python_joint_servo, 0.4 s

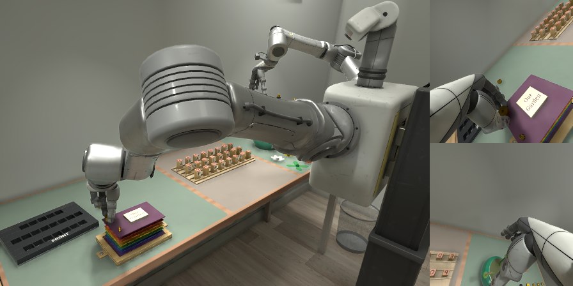R joints 86 77 -60 107 -109 95 -105, 602 -304 318, 0 0 -100, 87 -49 0, 104, tips 9 -10 133, 25 112 135, 7 113 135, -11 113 131. L joints 42 112 -75 125 77 -16 17, 476 526 96, 0 1 -100, -94 33 0, 21, tips 15 -30 134, 25 -66 136, 6 -69 135, -11 -44 71. Torso joints 675. Base. Camera -161 834 569, 62 -70 -36, -73 -68 5
right.servo_j([1.502, 1.347, -1.045, 1.860, -1.902, 1.650, -1.836])
right.gripper.move(0.104)
right.move_thumb(0.009, -0.010, 0.133)
right.move_index(0.025, 0.112, 0.135)
right.move_middle(0.007, 0.113, 0.135)
right.move_ring(-0.011, 0.113, 0.131)
left.servo_j([0.726, 1.959, -1.302, 2.176, 1.349, -0.276, 0.302])
left.gripper.move(0.021)
left.move_thumb(0.015, -0.030, 0.134)
left.move_index(0.025, -0.066, 0.136)
left.move_middle(0.006, -0.069, 0.135)
left.move_ring(-0.011, -0.044, 0.071)
torso.move(0.675)
base.move(0.000, 0.000, 0.000)

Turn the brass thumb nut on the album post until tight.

left.servo_j([0.784, 1.938, -1.268, 2.109, 1.850, -0.361, -0.278])
left.gripper.move(0.003)
left.move_thumb(0.016, -0.040, 0.132)
left.move_index(0.025, -0.063, 0.134)
left.move_middle(0.007, -0.065, 0.134)
left.move_ring(-0.011, -0.044, 0.068)
